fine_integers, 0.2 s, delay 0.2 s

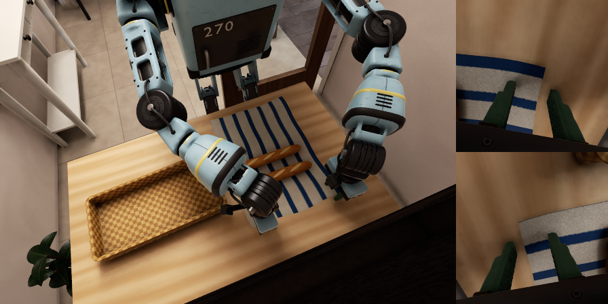R 620 -121 28, 1 1 -100, -100 -2 -1, 41. L 615 123 27, 0 -1 -100, 100 1 0, 41. Base. Camera 769 -212 736, -48 10 -87, 32 95 -7
61976,-12075,2849,-22415,21889,19,4085,61453,12319,2669,22013,22304,-42,4080,0,0,0

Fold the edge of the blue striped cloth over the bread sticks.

62266,-11700,1971,-22412,21889,10,4085,61718,12615,1790,22014,22306,-47,4080,-8,-10,1
